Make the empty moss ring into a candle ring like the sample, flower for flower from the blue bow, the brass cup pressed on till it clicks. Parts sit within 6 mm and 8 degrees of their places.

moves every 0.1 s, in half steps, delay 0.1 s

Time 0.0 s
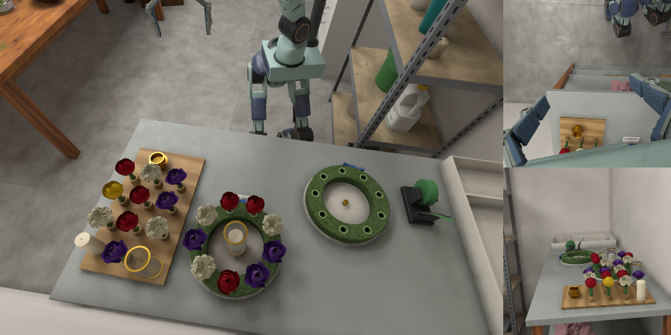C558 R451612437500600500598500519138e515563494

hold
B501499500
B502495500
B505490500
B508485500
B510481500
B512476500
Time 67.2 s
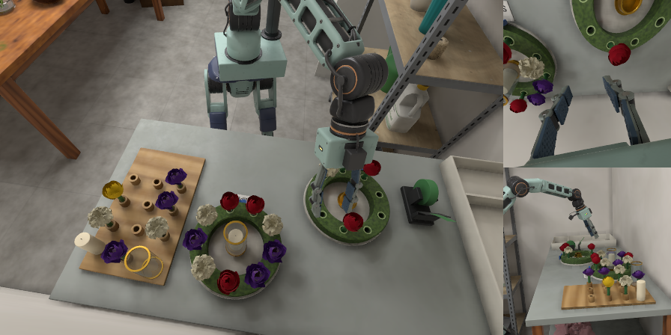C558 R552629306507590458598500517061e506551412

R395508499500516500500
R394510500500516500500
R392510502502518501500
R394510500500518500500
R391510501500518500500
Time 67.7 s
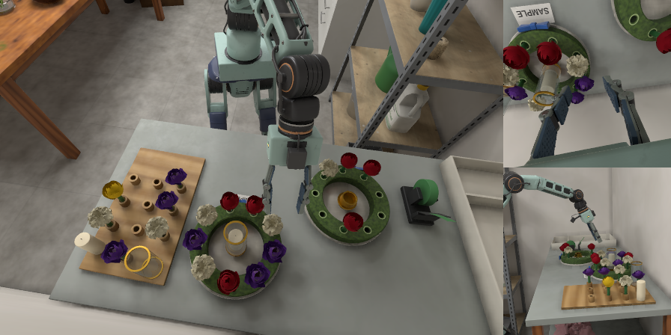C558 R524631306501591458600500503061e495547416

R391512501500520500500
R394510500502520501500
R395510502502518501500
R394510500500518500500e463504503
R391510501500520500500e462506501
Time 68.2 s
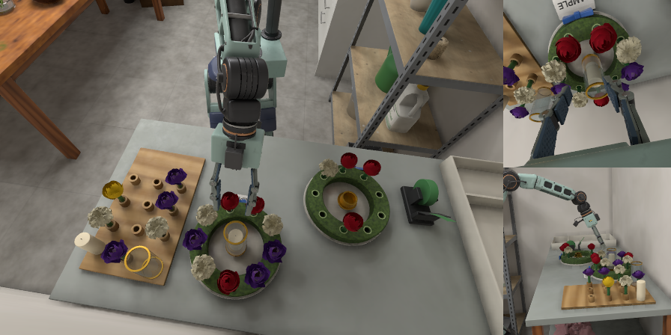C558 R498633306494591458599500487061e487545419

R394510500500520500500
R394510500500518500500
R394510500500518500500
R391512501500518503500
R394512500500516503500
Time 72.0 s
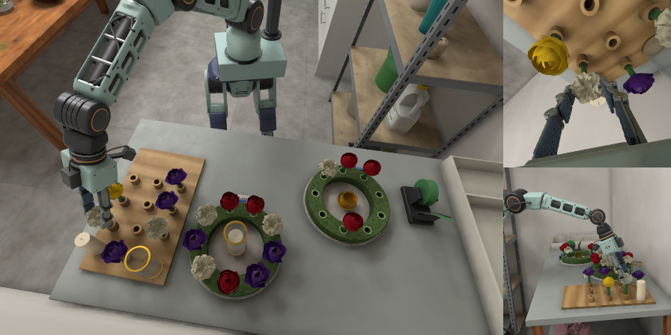C558 R413650303477591464585500447049e458568409

R500500500
hold
R500496500
R501476498
R503452500
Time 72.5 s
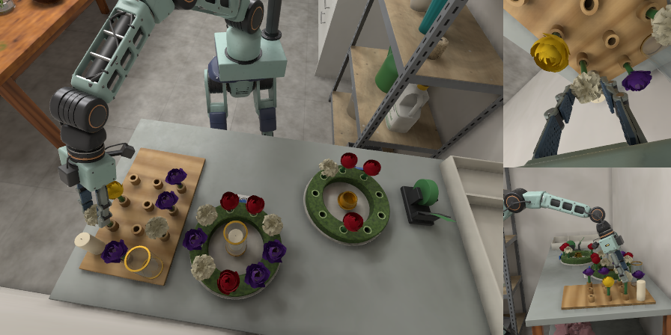C558 R413649303477591464584500447049e458568409

R511434502500498500500
R517430502500496500500
R527436502500494500500
R534446503500494500500
R544454504500494500500
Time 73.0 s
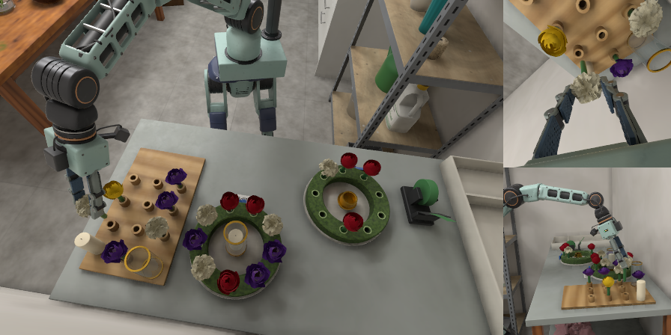C558 R417633303478591463586500449049e460562412

R554460505500492500500
R564466505500490500500
R574474506501490498500
R584482507501488498500
R593488509500486500500e526466522
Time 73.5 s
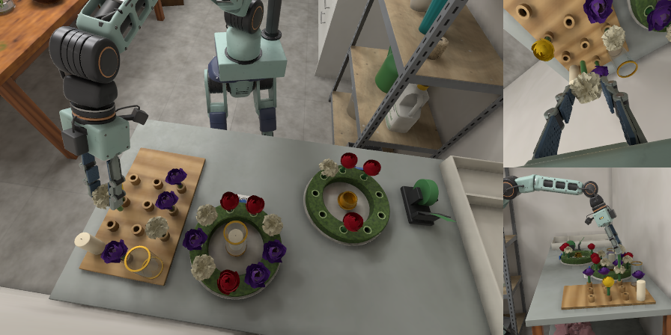C558 R430623305481590462589500455049e467553416

R600494510500486500500e528470522
R606498510500484500500e531472519
R608500509501482498500
R608500509501482498500
R606500510503482500500
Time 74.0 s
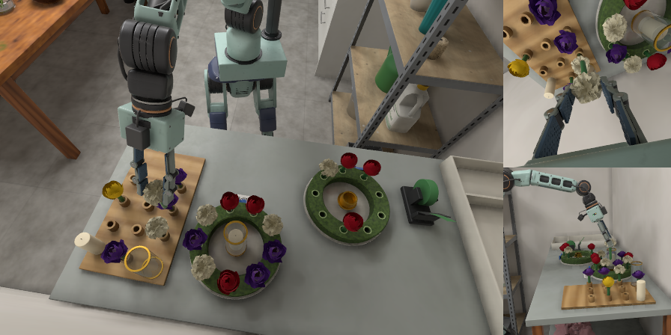C558 R460621307487590459595500469049e475545422

R606500510500482500500
R610500511500480500500
R607498511500482500500
R610500511501482498500
R608500509501482498500
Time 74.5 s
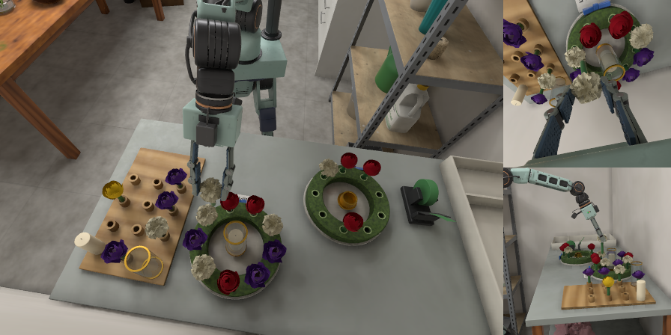C558 R489621310493590458599501486049e484541425

R607498508501480498500e521500497
R608500509500480500500e521500494
R606502510500482500500e525502493
R608500509500482497500e529504491
R606500510500484497500e530508489
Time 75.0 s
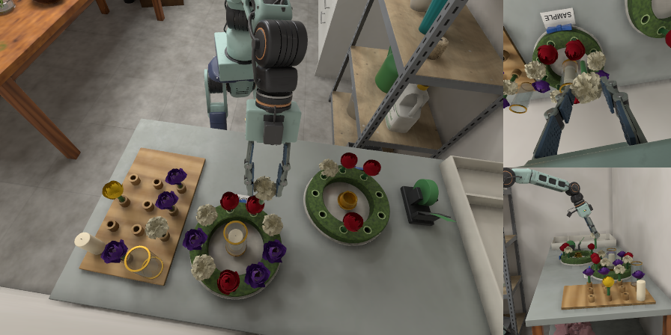C558 R515621312500591458600501502049e492540424

R600504510500484500500e530510487
R591508508500486500500e530512484
R583514506500488500500e529512485
R577522506498490499500e527514484
R569528507498490499500
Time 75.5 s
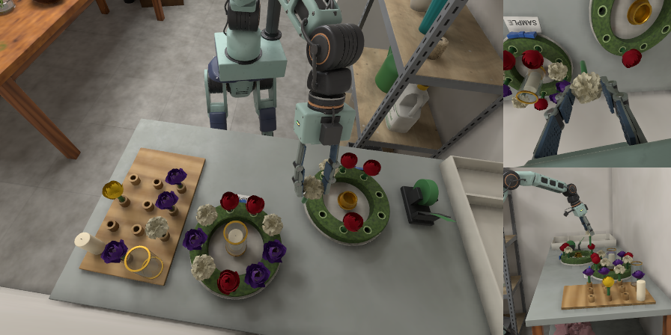C558 R544622315507591459599500517049e500543420

R559536506500490500500
R549544505500492500500
R537554503498494499500
R527558502498494499500
R516548500500494500500
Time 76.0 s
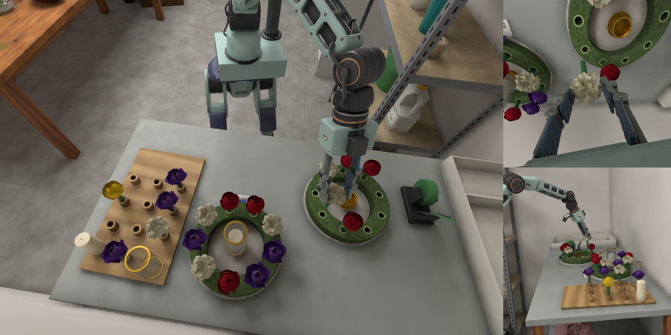C558 R559633316510591459597500524049e506548416

R507538501
R500522500
hold
hold
hold
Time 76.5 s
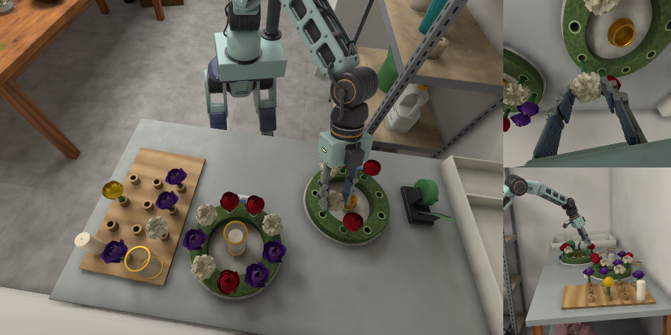C558 R562642316511591459596500527049e507550413

R502512501
R502528501
R502540501
R500540500501498498500
R499534502
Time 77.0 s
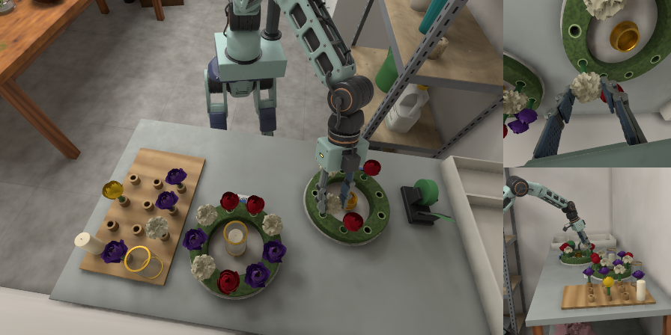C558 R562648316511591459596500527049e508551412

R499526502500500500500
R502514501
hold
hold
hold
R500500500500500500509
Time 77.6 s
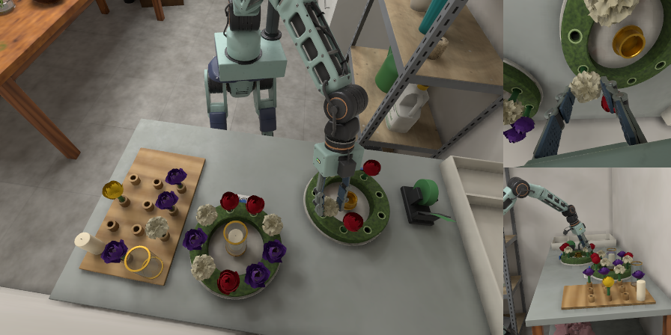C558 R562653316512591460596500528049e509553411

hold
hold
hold
hold
hold
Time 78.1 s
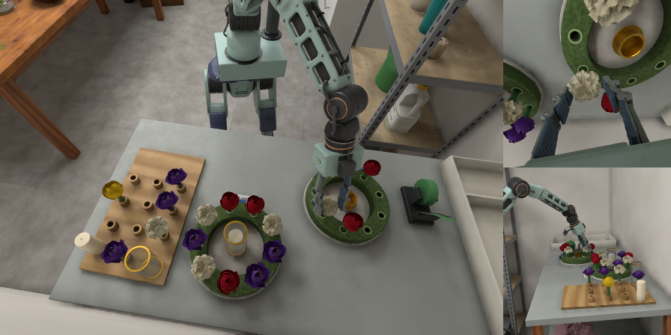C558 R562653316512591460596500528058e509553411

hold
R500478500
R497456500
R490446502
R480450504
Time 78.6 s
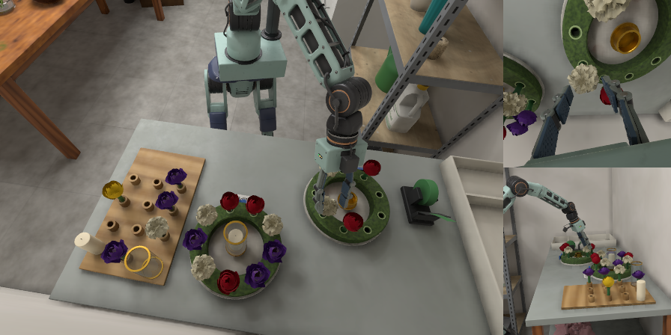C558 R561647316512591460596500528058e508552412

R468456507
R452464509
R437472512498500499500
R429480515498500499515
R416488517
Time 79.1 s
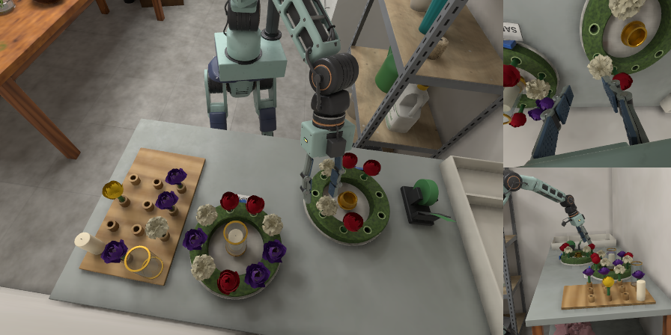C558 R551637318512590459596500528058e501545419

R409496519498500499500
R399504521
R394506522497500500500
R395508520
R397510521498500499500e447490531
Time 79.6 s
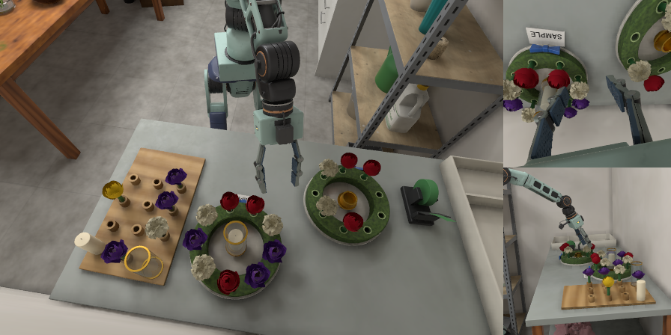C558 R523636324513589456596500528073e488538429

R397510521e445492529
R394510522497500500500e450494530
R394508522
R397508521498500499500
R397510521498500499500
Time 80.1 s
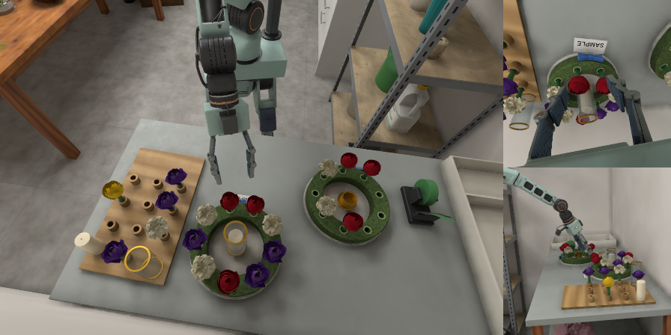C558 R497639330513588455596500528073e475535438

R394512522497502500500
R394510522
R397508521498500499500
R404508520498500499500
R412508516
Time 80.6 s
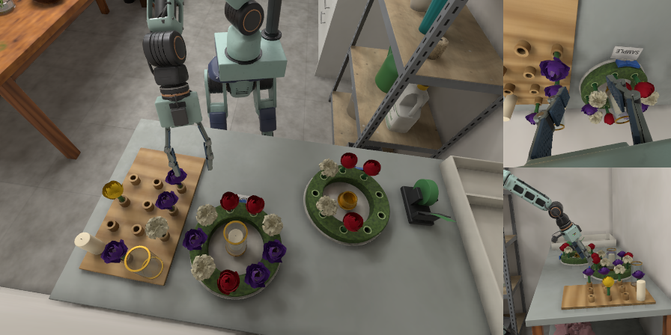C558 R469641336514587453596500527073e461537445

R436506513
R461504508500500500500
R482502503
R494500500
R500500500
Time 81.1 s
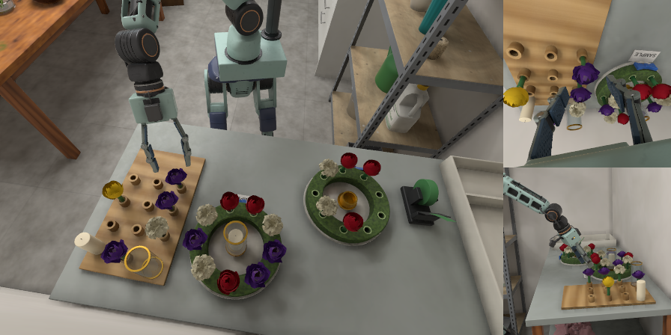C558 R453643339514587452596500527073e453540449

hold
R501504498
R504516490
R507532482
R507544482
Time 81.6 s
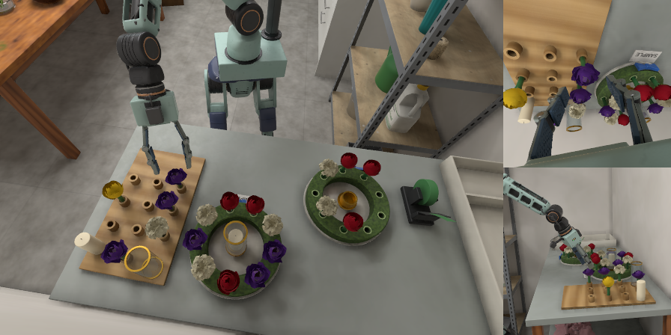C558 R454645337514587452596500527073e452541447

R505548488499500502500
R501540496
R501528498
R500512500
hold
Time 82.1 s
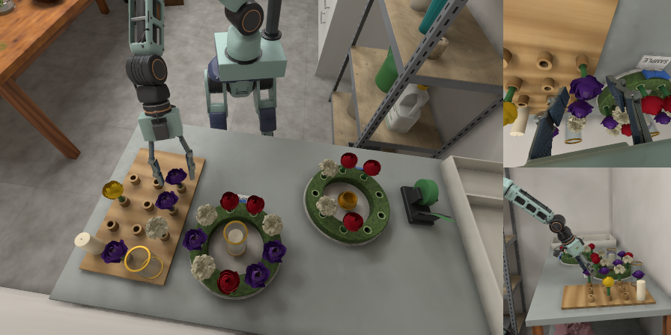C558 R455655335513587452596500527073e450545441

hold
R500500500500500500488
hold
hold
hold
R500500500500500500497
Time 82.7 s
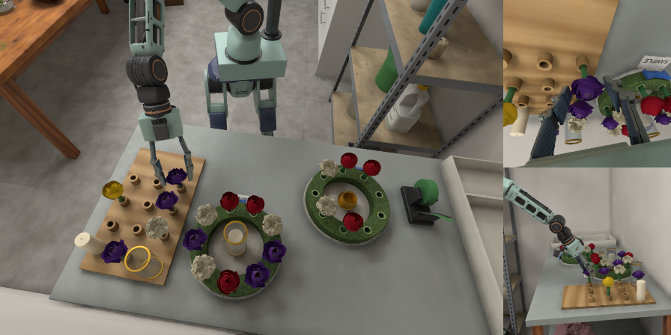C558 R455655335513586452596501527062e450545441

hold
hold
R500482500500500500496e498498509
R500468500500500500509
R500474500500500500490
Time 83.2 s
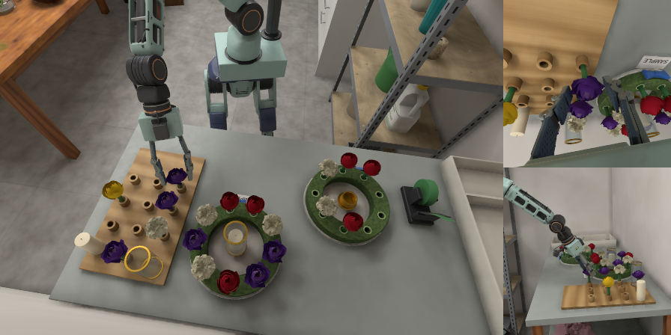C558 R455655335513587452596500527061e450545442

R501492498
R498500499500500500509
hold
R500500500
hold
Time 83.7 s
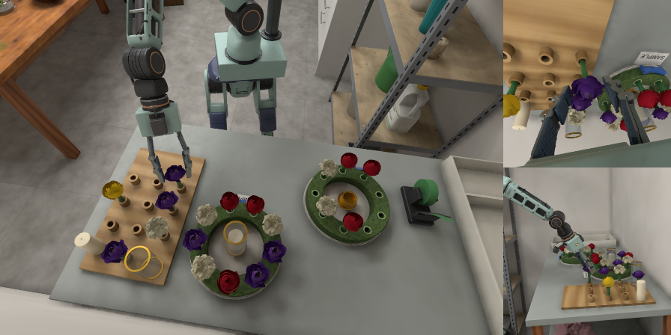C558 R455650335513587452596501527061e450544443

hold
R500476500
R503450500
R508432499500498500500
R520428496500496500500
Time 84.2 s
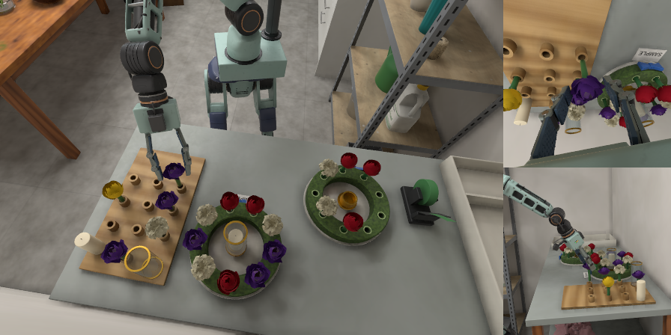C558 R455645335513587452596501527061e452542445

R525436493500496500500
R535442490500494500500
R543452490500492500500
R555458489500492500500
R564464487501492498500
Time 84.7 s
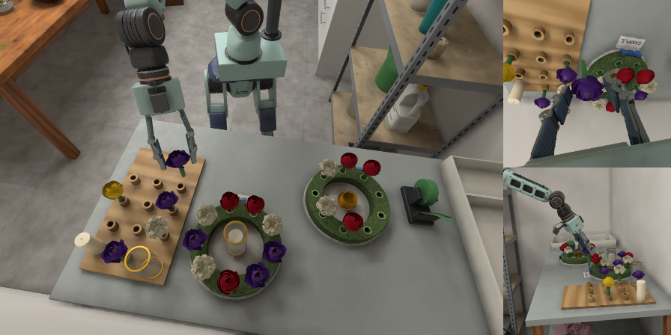C558 R463629333515587452595501532061e459537449

R571470485501490498500
R577478482498490499500
R580486482498490499500
R592490479500488500500
R601494479500486500500
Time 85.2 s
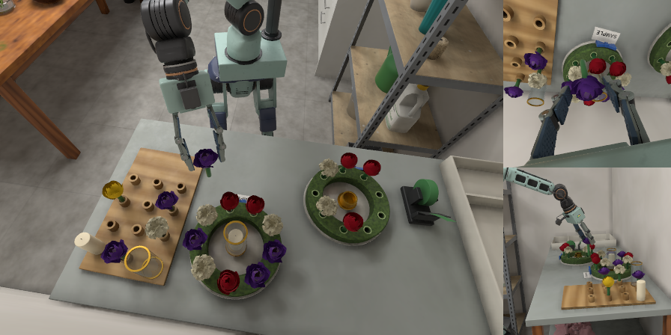C558 R480621330519587454592500539061e465535445

R606494478500484500500e516510463
R605494477500484500500
R606494476498482499500
R608496477498482499500
R606494478498484499500
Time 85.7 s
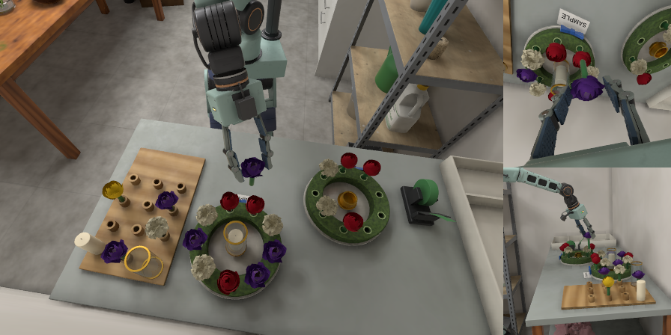C558 R511619323526587458585500553061e471538435

R603496479500484500500
R605494477500482500500
R608494477498482499500
R605496477498484499500
R606494478498484499500
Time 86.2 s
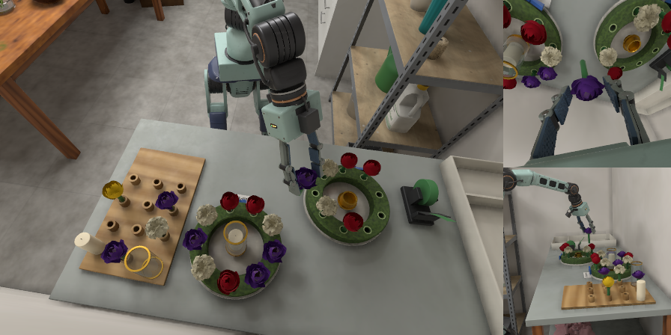C558 R540618317533587463575500566061e480544421

R605496477500484500500
R601498479500486500500e553544451
R592504479498488499500e552544455
R588508481498488499500e555544461
R577516485497490500500e552542468
